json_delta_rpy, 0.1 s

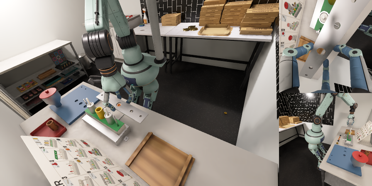R 406 306 1027, 0 1 -100, -100 6 0, 54, tips 0 -43 147, 27 16 146, -26 17 145. Base. Camera 633 653 1397, -54 -53 -65, -58 79 -17

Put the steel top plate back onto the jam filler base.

{"arm": {"position": {"x": 4.4, "y": -21.0, "z": 0.1}, "rotation": {"roll": 0.1, "pitch": -0.2, "yaw": 0.7}, "grip": 0.28}}
